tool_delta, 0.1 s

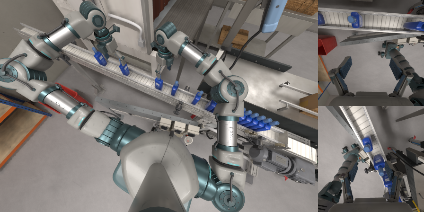R 29 507 408, 0 100 -1, 77 1 64, 72. L -238 462 442, 0 100 0, 91 0 -42, 96. Base. Head 25 69. Camera 806, 0 93 36, 100 0 0

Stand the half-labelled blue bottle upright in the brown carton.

R517491506500501482499 L500500500500500500500
